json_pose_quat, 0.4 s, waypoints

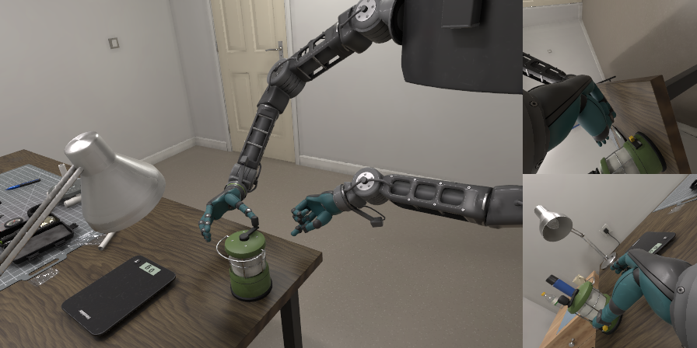R 534 -293 113, 25 95 -17, 97 -25 0, 96, tips 15 -12 123, 21 106 124, 4 106 125, -13 107 121. L 407 -201 71, 87 -23 -45, 35 91 23, 0, tips 21 -44 81, 18 -46 124, 6 -44 74, -10 -40 66. Base. Camera 892 394 589, -51 -75 -42, -80 60 -10
{"right": {"position": [0.534, -0.293, 0.113], "rotation": [0.395, -0.605, -0.467, -0.510], "gripper": 0.096, "thumb": [0.015, -0.012, 0.123], "index": [0.021, 0.106, 0.124], "middle": [0.004, 0.106, 0.125], "ring": [-0.013, 0.107, 0.121]}, "left": {"position": [0.407, -0.201, 0.071], "rotation": [0.526, 0.215, 0.823, 0.000], "gripper": 0.000, "thumb": [0.021, -0.044, 0.081], "index": [0.018, -0.046, 0.124], "middle": [0.006, -0.044, 0.074], "ring": [-0.010, -0.040, 0.066]}, "base": [0.000, 0.000, 0.000]}

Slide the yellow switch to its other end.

{"done": true}
